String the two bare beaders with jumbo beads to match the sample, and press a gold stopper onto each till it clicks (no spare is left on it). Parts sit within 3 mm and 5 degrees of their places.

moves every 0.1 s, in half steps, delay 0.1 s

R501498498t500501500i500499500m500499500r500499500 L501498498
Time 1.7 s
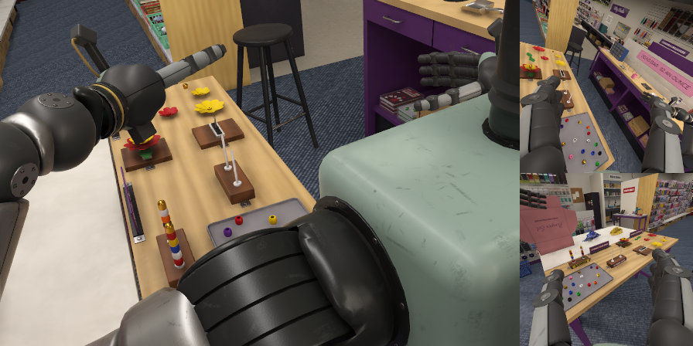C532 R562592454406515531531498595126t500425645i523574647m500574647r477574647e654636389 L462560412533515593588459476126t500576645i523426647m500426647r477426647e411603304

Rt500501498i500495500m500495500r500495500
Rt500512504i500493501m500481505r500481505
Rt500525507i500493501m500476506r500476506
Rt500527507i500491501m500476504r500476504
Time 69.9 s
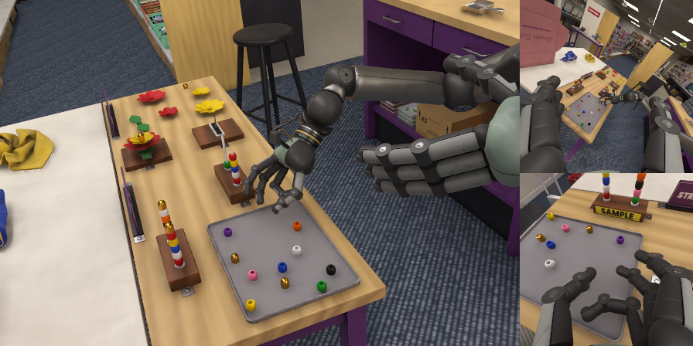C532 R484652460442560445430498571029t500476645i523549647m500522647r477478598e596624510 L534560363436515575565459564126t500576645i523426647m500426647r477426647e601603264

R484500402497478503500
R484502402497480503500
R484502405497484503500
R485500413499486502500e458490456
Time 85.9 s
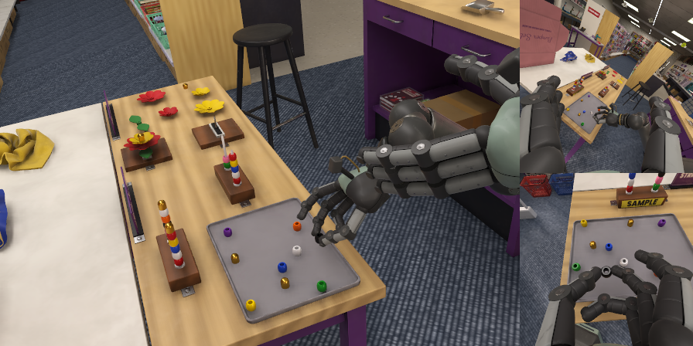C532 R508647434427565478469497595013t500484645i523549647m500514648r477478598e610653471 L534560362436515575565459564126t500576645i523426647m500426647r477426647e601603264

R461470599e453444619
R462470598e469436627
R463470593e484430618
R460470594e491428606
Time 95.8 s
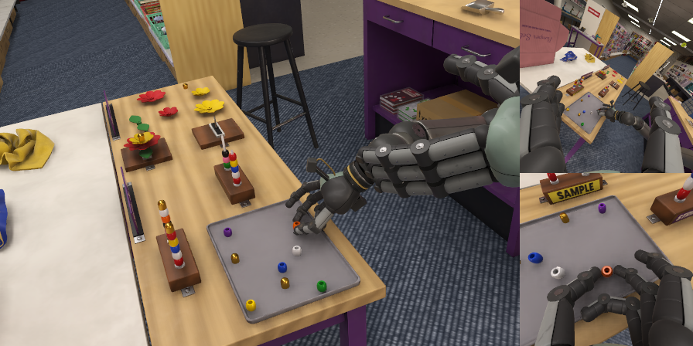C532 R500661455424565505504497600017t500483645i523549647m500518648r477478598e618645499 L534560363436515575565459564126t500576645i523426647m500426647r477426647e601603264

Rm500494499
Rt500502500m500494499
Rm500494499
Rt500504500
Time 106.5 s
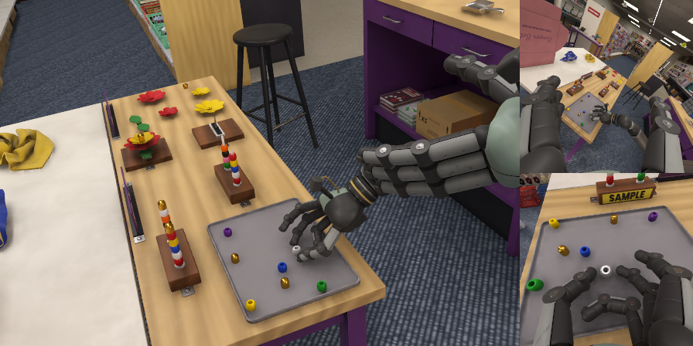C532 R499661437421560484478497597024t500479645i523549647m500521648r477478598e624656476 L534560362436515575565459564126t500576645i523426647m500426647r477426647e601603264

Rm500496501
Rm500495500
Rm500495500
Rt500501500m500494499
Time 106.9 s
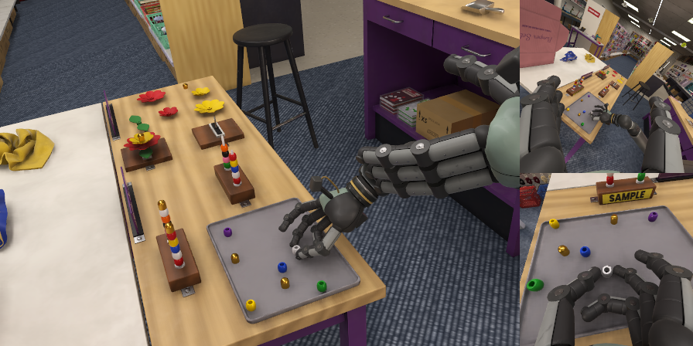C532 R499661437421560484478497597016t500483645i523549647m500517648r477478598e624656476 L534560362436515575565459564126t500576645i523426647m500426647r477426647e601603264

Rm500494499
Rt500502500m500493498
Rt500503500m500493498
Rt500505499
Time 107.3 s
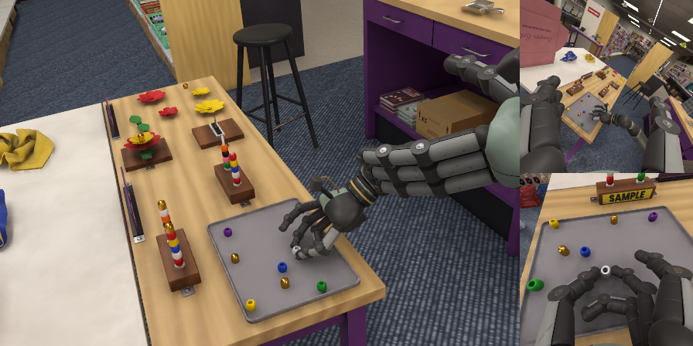C532 R499661437421560484478497597014t500482646i523549647m500514648r477478598e624656476 L534560362436515575565459564126t500576645i523426647m500426647r477426647e601603264

Rt500506498
Rt500507497
Rt500508496
hold
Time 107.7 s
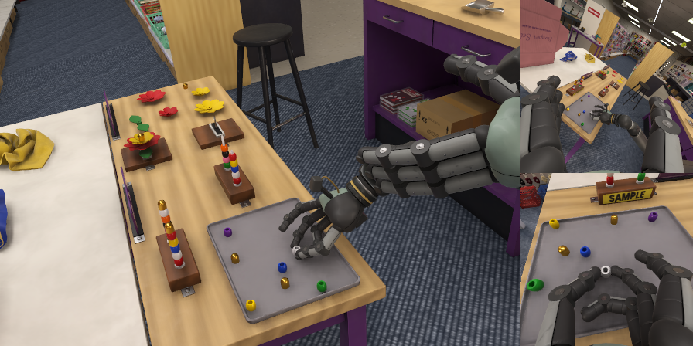C532 R499661437421560484478497597013t500484645i523549647m500514648r477478598e624656476 L534560362436515575565459564126t500576645i523426647m500426647r477426647e601603264

R503500500
hold
hold
R502498501
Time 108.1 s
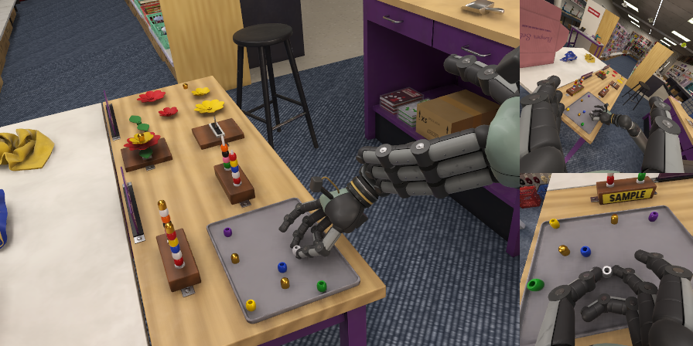C532 R499661437421560484478497597013t500485644i523549647m500516649r477478598e624656477 L534560362436515575565459564126t500576645i523426647m500426647r477426647e601603264

hold
R502488501
R500470503
R494452513e476500473
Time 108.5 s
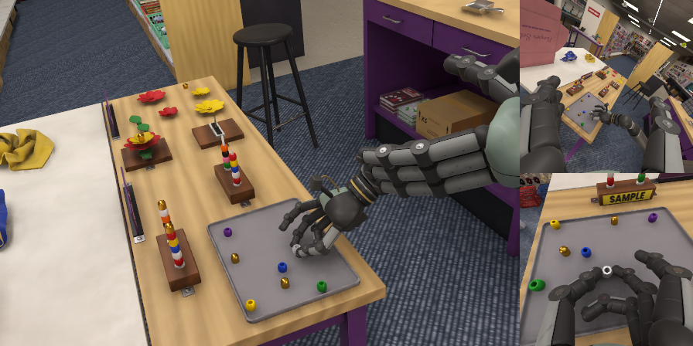C532 R499658437421560484478497597013t500485644i523549647m500516649r477478598e623656475 L534560362436515575565459564126t500576645i523426647m500426647r477426647e601603264

R485438531e461498453
R474434551e445494435
R465442569500498500500e429484432
R460448581e412470447
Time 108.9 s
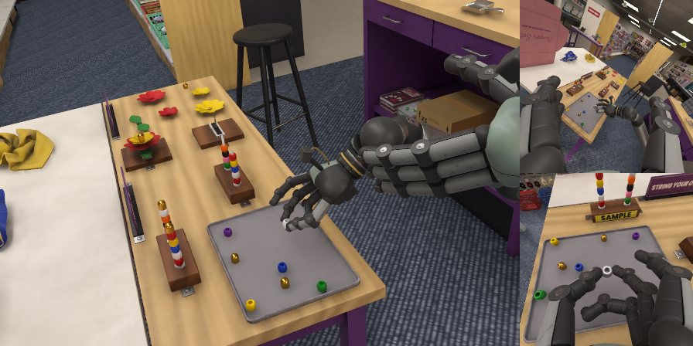C532 R494646446421560484477497597013t500485644i523549647m500516649r477478598e612655463 L534560362436515575565459564126t500576645i523426647m500426647r477426647e601603264

R459450588500496500500e403458470
R459452588500496500500e406448501
R458452590501496498500e412442529
R457454591501496498500
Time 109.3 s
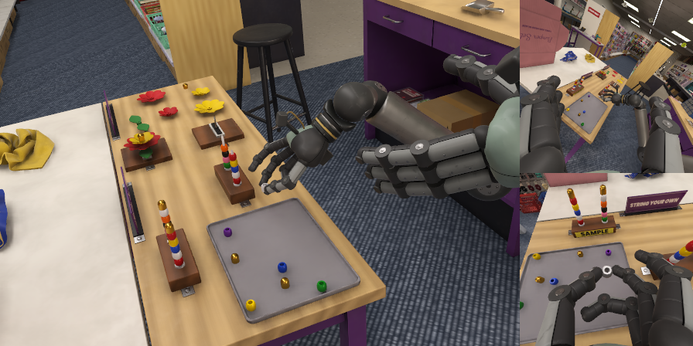C532 R484635465422560482475497597013t500485644i523549647m500516649r477478598e593645462 L534560362436515575565459564126t500576645i523426647m500426647r477426647e601603264

R456458593500496500500e441442579
R457464591500496500500e467446607
R456468596e479442609
R455474600500498500500
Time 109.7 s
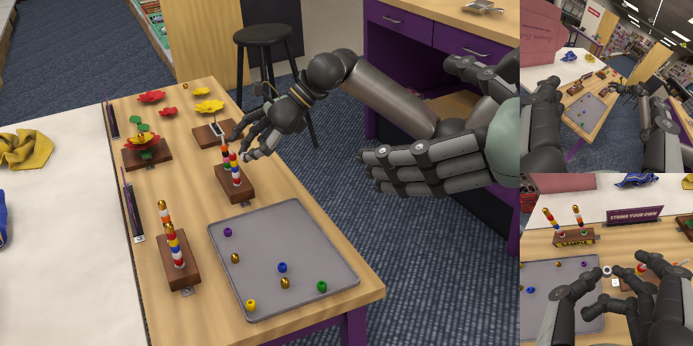C532 R474627485423560479472497596013t500485644i523549647m500516649r477478598e584632482 L534560363436515575565459564126t500576645i523426647m500426647r477426647e601603264

R455480597
R454486594502498501500
R455494590502498501500
R464500576500498500500
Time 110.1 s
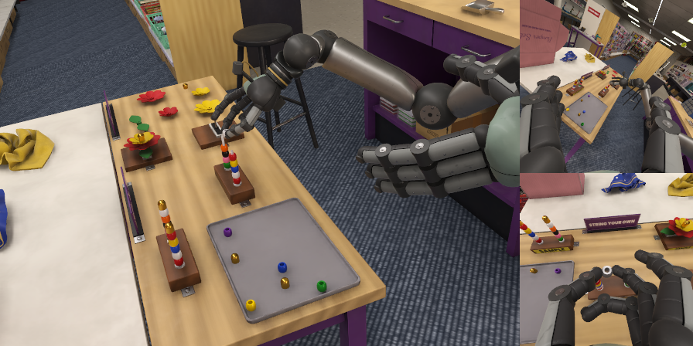C532 R463625505423560478470497595013t500485644i523549647m500516649r477478598e579618495 L534560363436515575565459564126t500576645i523426647m500426647r477426647e601603264

R475502557
R486502533502500501500
R497502510
hold
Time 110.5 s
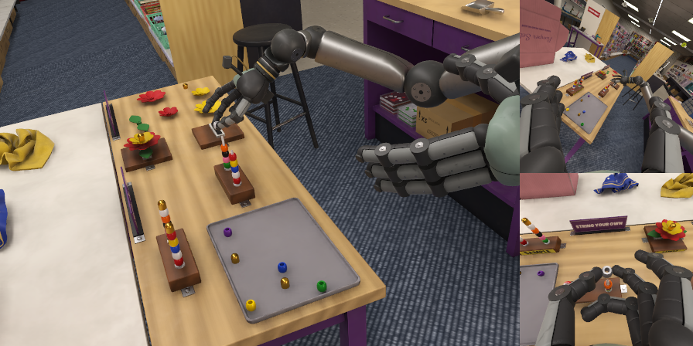C532 R459625514423560477469497595013t500485644i523549647m500516649r477478598e577612499 L534560363436515575565459564126t500576645i523426647m500426647r477426647e601603264

R504498498
hold
R506504499
R512516502
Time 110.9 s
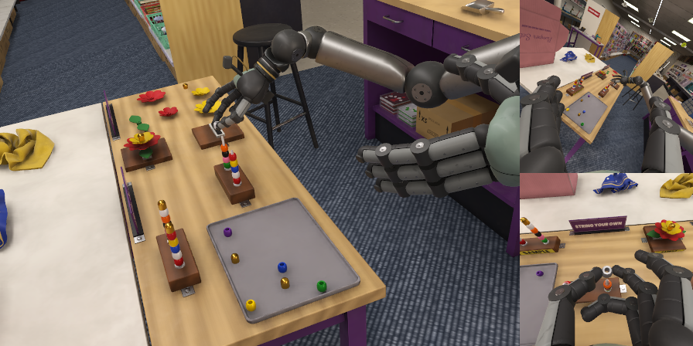C532 R460626514423560477470497595013t500485644i523549647m500516649r477478598e578613499 L534560363436515575565459564126t500576645i523426647m500426647r477426647e601603264

R514526501
R510526500
R503522500
R501522498
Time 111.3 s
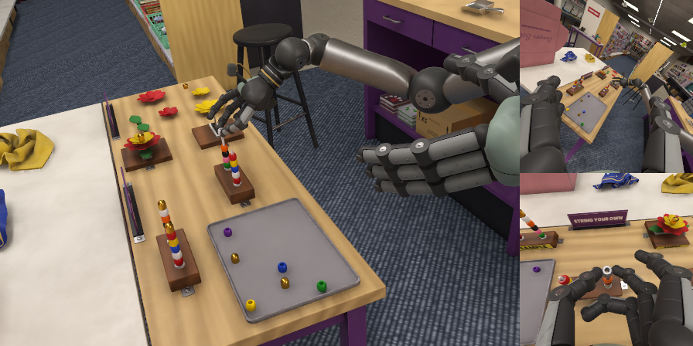C532 R461631514423560477469497595013t500485644i523549647m500516649r477478598e580616499 L534560363436515575565459564126t500576645i523426647m500426647r477426647e601603264

R503522500
R503524500
R503518500
hold
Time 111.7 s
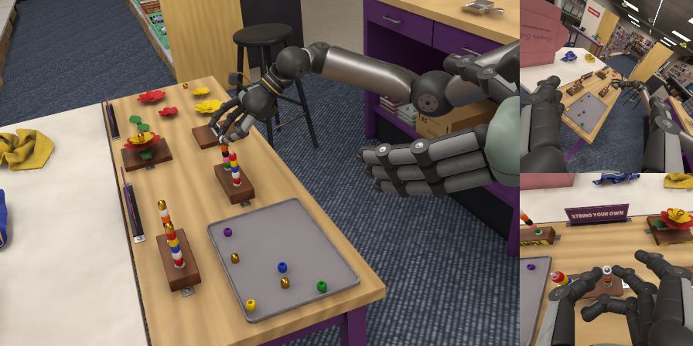C532 R461636514423560477470497595013t500485644i523549647m500516649r477478598e581618498 L534560363436515575565459564126t500576645i523426647m500426647r477426647e601603264

hold
hold
R503498500
hold
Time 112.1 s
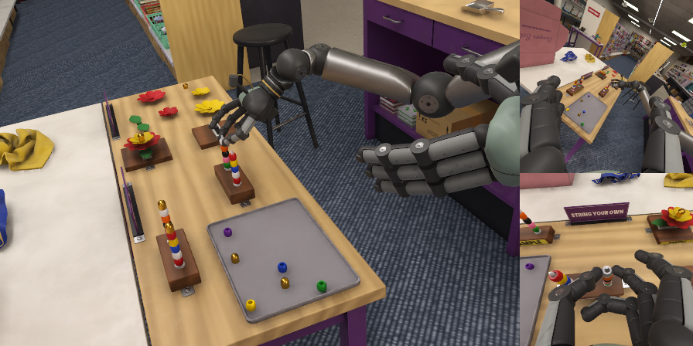C532 R461637514423560477470497595013t500485644i523549647m500516649r477478598e581618498 L534560363436515575565459564126t500576645i523426647m500426647r477426647e601603264

R504498498
hold
hold
hold
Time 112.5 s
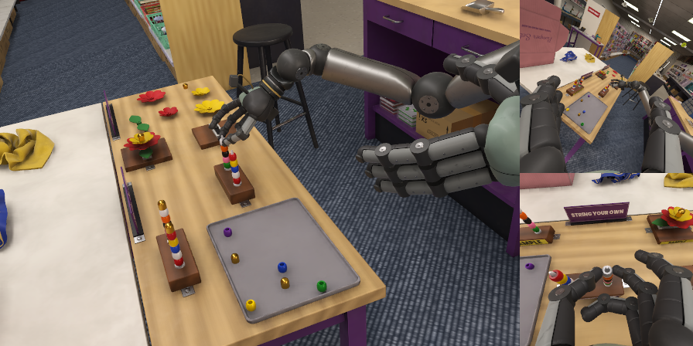C532 R461637514423560477470497595013t500486644i523549647m500516649r477478598e581619498 L534560363436515575565459564126t500576645i523426647m500426647r477426647e601603264

Rt500494500m500504500
Rt500496499
Rt500496498m500503499
Rt500494500m500504500
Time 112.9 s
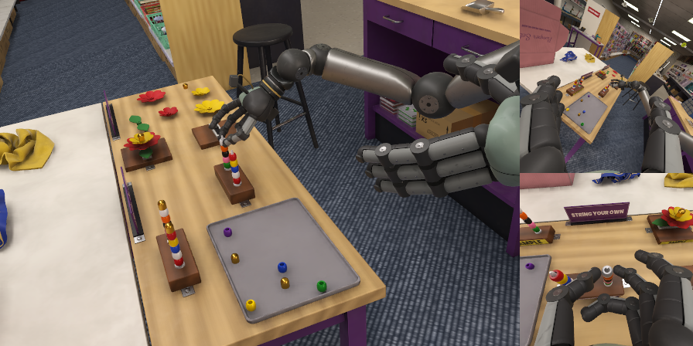C532 R461637514423560477469497595019t500482643i523549647m500519649r477478598e581619498 L534560363436515575565459564126t500576645i523426647m500426647r477426647e601603264

Rt500494501m500503499
Rm500503499
Rt500496502m500503499
Rm500501499
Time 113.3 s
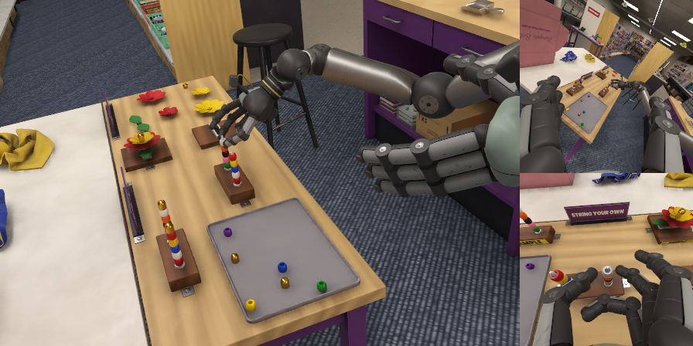C532 R461637514423560477469497595028t500476644i523549647m500522647r477478598e581619498 L534560363436515575565459564126t500576645i523426647m500426647r477426647e601603264

Rm500501499
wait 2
R517494504
R536492503
R554492484
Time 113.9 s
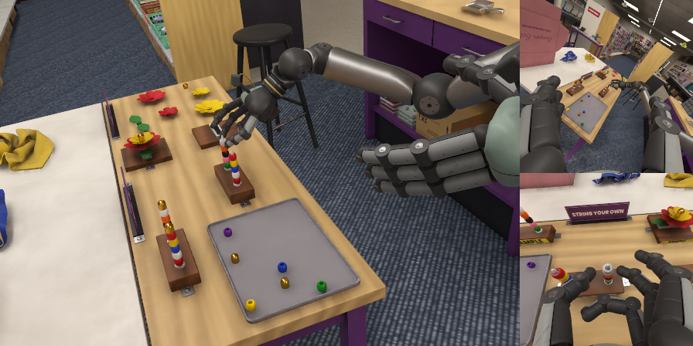C532 R465636514423560478470497595030t500475645i523549647m500523647r477478598e583621498 L534560363436515575565459564126t500576645i523426647m500426647r477426647e601603264

R562490458
R558494431499502502500
R551498415e532556464
R542504408499502502500e541546484
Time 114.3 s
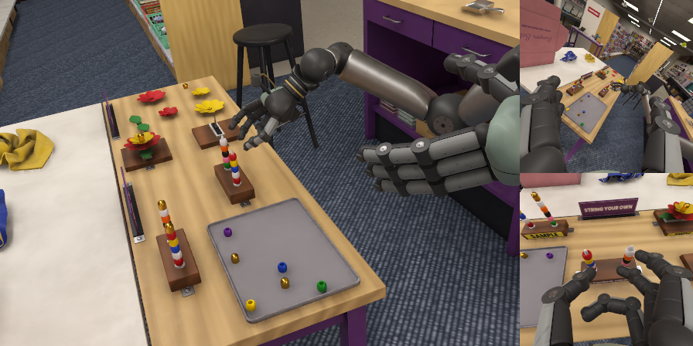C532 R476635501422559479471496596030t500475645i523549647m500523647r477478598e590633492 L534560363436515575565459564126t500576645i523426647m500426647r477426647e601603264

R537506401499502502500e549538503
R528510402499502502500e540530499
R521514398499502502500e527532473
R509518397499502502500e519536448
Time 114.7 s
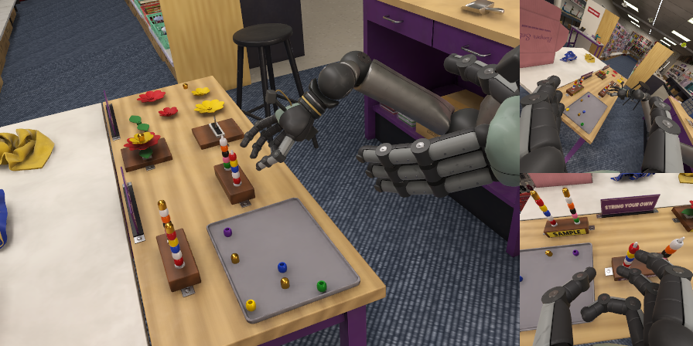C532 R482638480421559480473496596030t500475645i523549647m500523647r477478598e599641490 L534560363436515575565459564126t500576645i523426647m500426647r477426647e601603264

R501522398499502502500e513536433
R491526403499504502500e514530442
R485528408499504502500
R477532411500504503500
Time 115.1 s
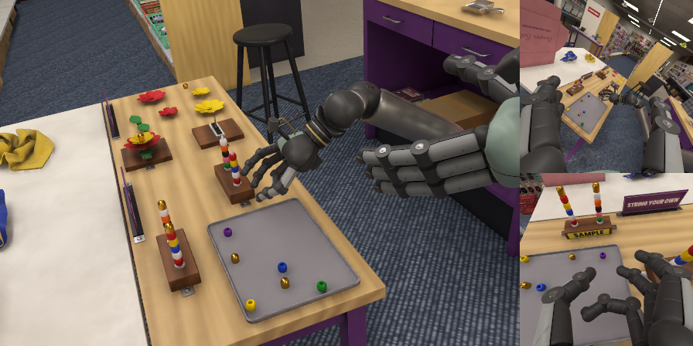C532 R480643459421558482476497597030t500475645i523549647m500523647r477478598e602647478 L534560362436515575565459564126t500576645i523426647m500426647r477426647e601603264

R470534414
R467536419499502502500
R468532428499502502500
R477522445
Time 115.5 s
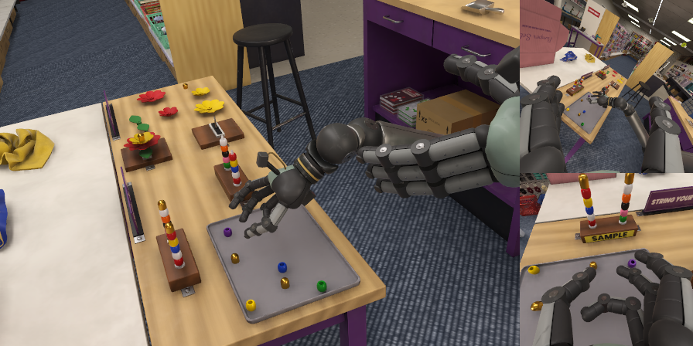C532 R473651441420557483477497597030t500475645i523549647m500523647r477478598e600648474 L534560362436515575565459564126t500576645i523426647m500426647r477426647e601603264

R487514466500502503500e486492501
R495506483
R500500497
hold
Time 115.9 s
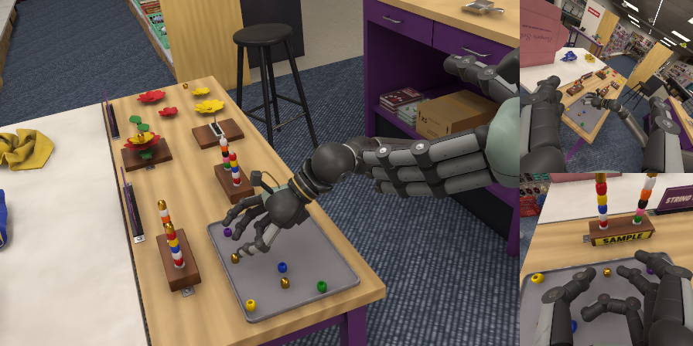C532 R471653436419557484478497598030t500475645i523549647m500523647r477478598e599647474 L534560362436515575565459564126t500576645i523426647m500426647r477426647e601603264

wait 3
R500498503
hold
R502498504
hold
hold
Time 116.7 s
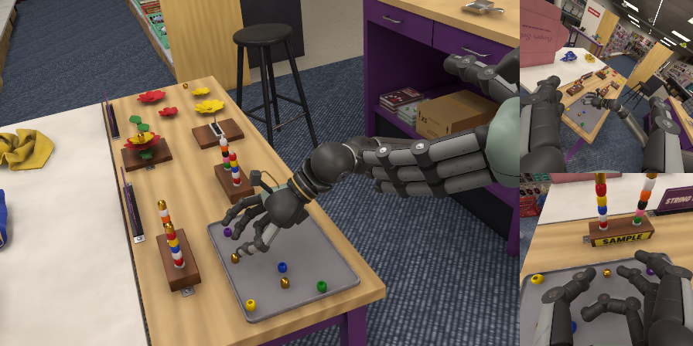C532 R470653436419556484478497598030t500475645i523549647m500523647r477478598e599647474 L534560362436515575565459564126t500576645i523426647m500426647r477426647e601603264

hold
R496506499
R490516500
R490524500
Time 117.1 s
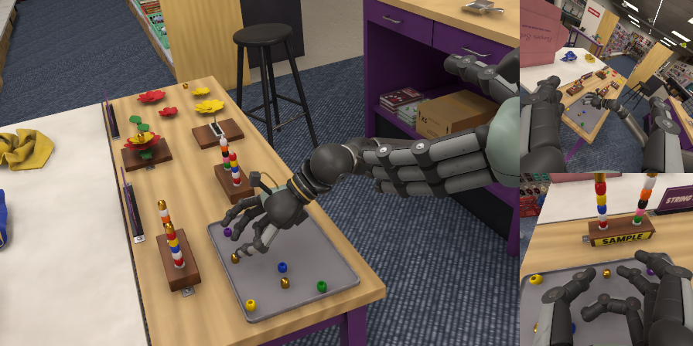C532 R469655436419557484478497598030t500475645i523549647m500523647r477478598e598646474 L534560362436515575565459564126t500576645i523426647m500426647r477426647e601603264

R494526501
R499524502
R502518501
R503510500
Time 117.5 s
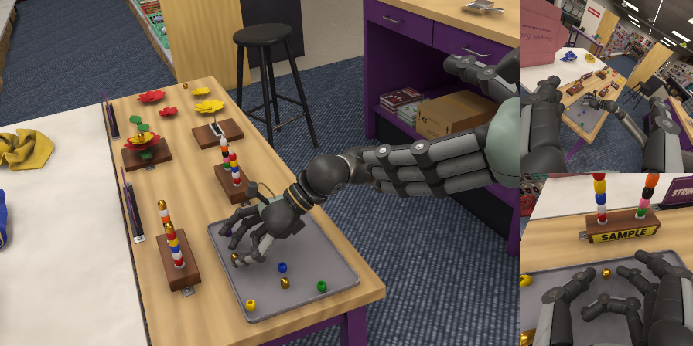C532 R468660436419557484478497598030t500475645i523549647m500523647r477478598e599647474 L534560362436515575565459564126t500576645i523426647m500426647r477426647e601603264

hold
R502498501
hold
Rt500507501m500497501
hold
Rt500507500m500497501
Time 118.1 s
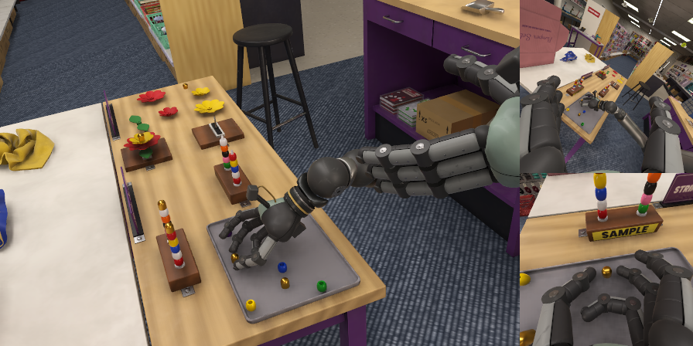C532 R468661435419557484478497598027t500477645i523549647m500522647r477478598e599647474 L534560362436515575565459564126t500576645i523426647m500426647r477426647e601603264

Rt500507499m500496500
Rm500495500
Rm500495500
Rm500495500
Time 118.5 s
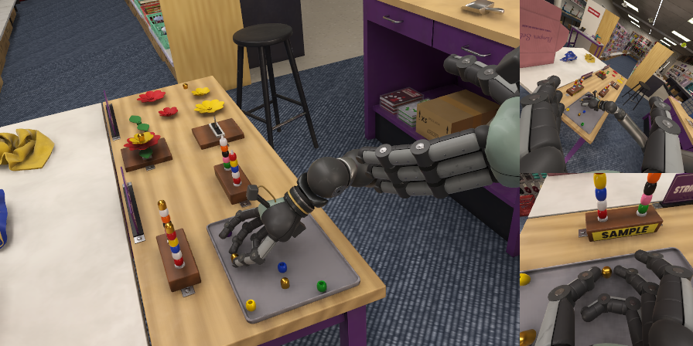C532 R468661435419557484478497598016t500484645i523549647m500517648r477478598e599647474 L534560362436515575565459564126t500576645i523426647m500426647r477426647e601603264

Rm500494499
Rm500494499
Rm500493498
Rt500502500
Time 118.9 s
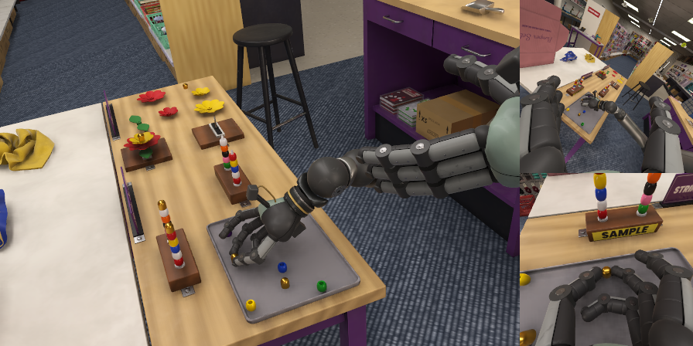C532 R468661435419556484478497598012t500485645i523549647m500514648r477478598e599647474 L534560362436515575565459564126t500576645i523426647m500426647r477426647e601603264

Rt500503500
Rt500504499
R503496503t500506498
R503482503
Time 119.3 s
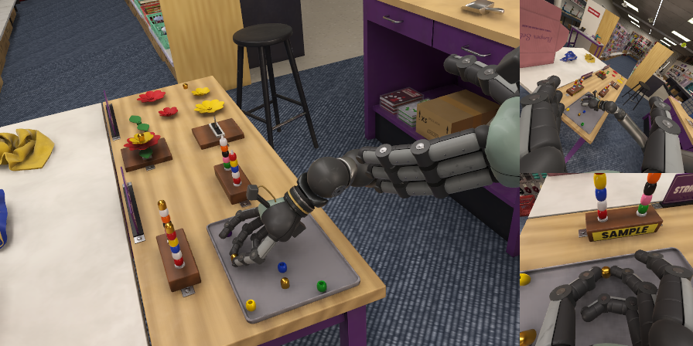C532 R468661435419556484478497598011t500484646i523549647m500513647r477478598e599647474 L534560362436515575565459564126t500576645i523426647m500426647r477426647e601603264

R501462506
R500444523e485490503
R500438541e485488506
R500440567500498500500e484488507
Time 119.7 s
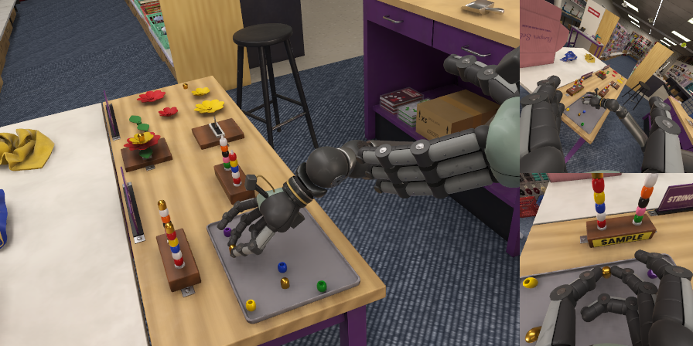C532 R468652438419556484478496598011t500485645i523549647m500513648r477478598e597645474 L534560362436515575565459564126t500576645i523426647m500426647r477426647e601603264

R498444581500496500500e481486508
R498450591498496499500e477482512
R498452594498496499500e472474519
R497452598500494500500e470468527
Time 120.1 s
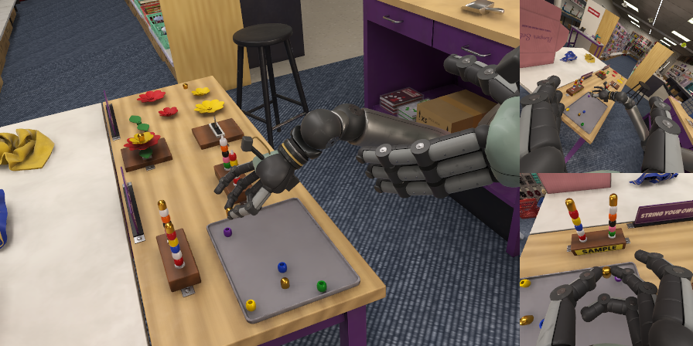C532 R468641456419556482476497597011t500485645i523549647m500514648r477478598e593642477 L534560363436515575565459564126t500576645i523426647m500426647r477426647e601603264

R499454600500494500500e469464534
R501456601500494500500e469458542
R499460597
R499462597500496500500
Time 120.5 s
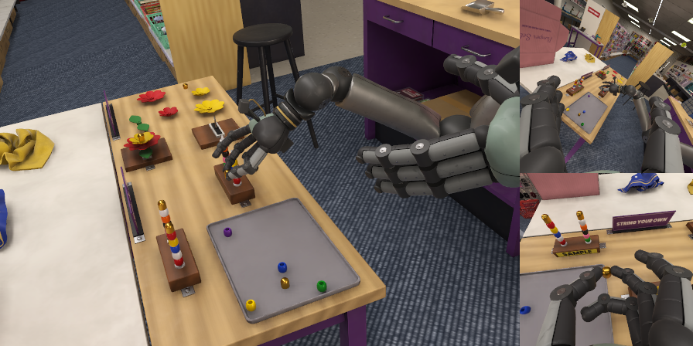C532 R467631477420556478472497596011t500485645i523549647m500514648r477478598e587633485 L534560363436515575565459564126t500576645i523426647m500426647r477426647e601603264

R500468585
R500474567500498500500
R500484544
R501490521
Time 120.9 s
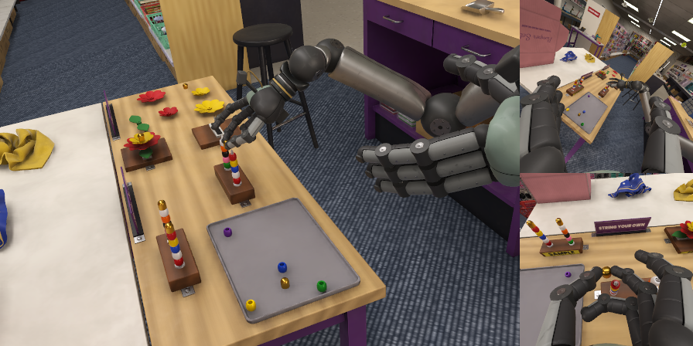C532 R467625493421556477470497595011t500485645i523549647m500514648r477478598e584626493 L534560363436515575565459564126t500576645i523426647m500426647r477426647e601603264

hold
R503498500
hold
hold
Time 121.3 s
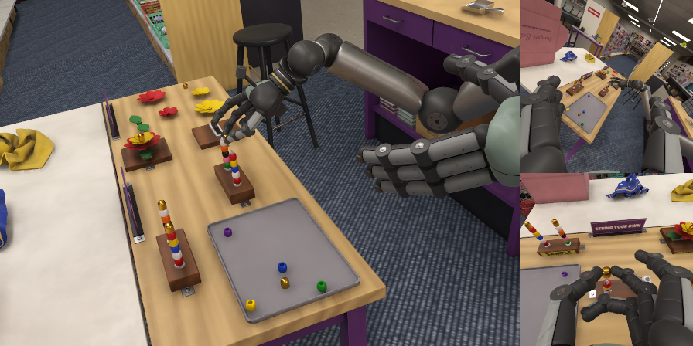C532 R467625495421556477470497595011t500485645i523549647m500514648r477478598e584626493 L534560363436515575565459564126t500576645i523426647m500426647r477426647e601603264

hold
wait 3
R507512501
R510524500
R509528502
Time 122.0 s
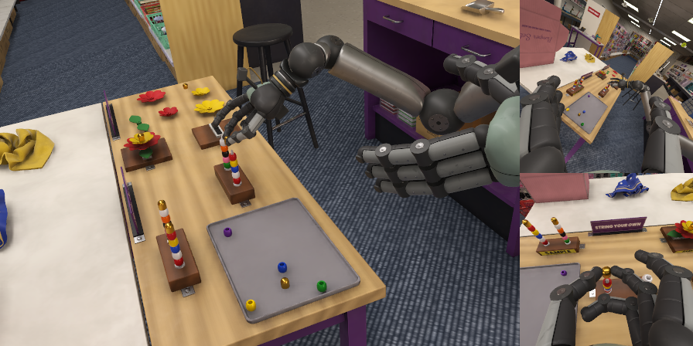C532 R467628495421556477470497595011t500485645i523549647m500514648r477478598e585628493 L534560363436515575565459564126t500576645i523426647m500426647r477426647e601603264

R504522501
R502518501
R503514500
R503508500
